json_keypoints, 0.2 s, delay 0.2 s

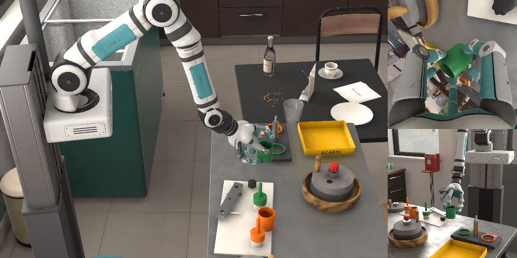R 664 -13 116, 71 9 -70, -30 93 -19, 59, tips 0 -33 147, 43 -14 147, 27 37 147, -18 28 147, -43 -14 147. Base. Camera 282 -1619 1340, 8 82 -57, 99 -12 -4
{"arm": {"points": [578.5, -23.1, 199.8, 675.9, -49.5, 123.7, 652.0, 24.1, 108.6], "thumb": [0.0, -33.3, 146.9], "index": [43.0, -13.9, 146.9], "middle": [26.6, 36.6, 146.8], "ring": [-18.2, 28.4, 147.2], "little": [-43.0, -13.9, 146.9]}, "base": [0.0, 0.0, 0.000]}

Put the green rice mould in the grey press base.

{"arm": {"points": [634.7, 48.4, 186.3, 731.7, 40.6, 109.0, 705.1, 97.7, 96.5], "thumb": [0.0, -24.2, 143.9], "index": [43.1, -14.3, 147.1], "middle": [26.7, 36.9, 146.9], "ring": [-13.2, 16.5, 143.0], "little": [-43.1, -14.3, 147.1]}, "base": [-0.1, -0.1, 0.000]}
